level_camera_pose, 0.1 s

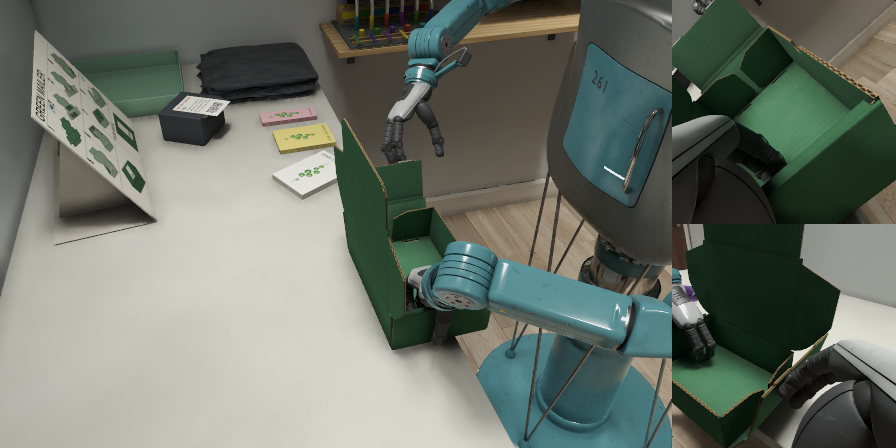R 152 590 943, 31 81 -50, -87 2 -50, 67, tips 15 6 125, 21 88 125, 4 88 125. L 136 704 634, -1 100 -1, 31 -1 -95, 53, tips 15 -13 124, 21 -80 125, 4 -82 125. Base. Camera 722, -1 62 78, 100 1 0
R538648486531581450413502450067t500500500i500500500m500500500 L534676408499600499531499405053t500500500i500500500m500500500 B500500500

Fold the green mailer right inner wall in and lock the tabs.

R537644477538588472433506426068i500501500 L535680407502600495531494405050t500499500i500508500m501496501
